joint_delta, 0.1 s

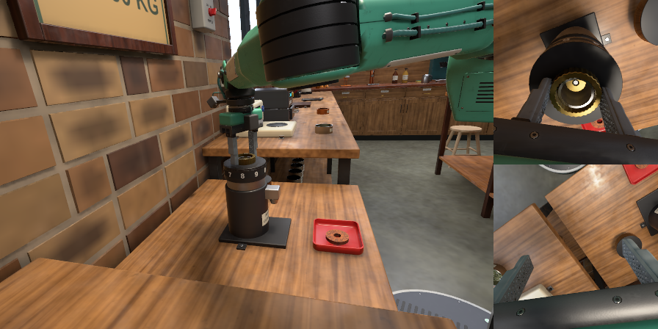R joints 107 17 -79 110 111 -99 96, 424 19 467, 0 0 -100, 0 100 0, 110. L joints 80 65 -87 107 84 -86 -146, 548 375 225, 0 0 -100, -13 -99 0, 58. Torso joints 696. Camera 119 901 429, 59 -74 -32, -79 -61 -6

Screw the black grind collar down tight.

L498502502501502505473490
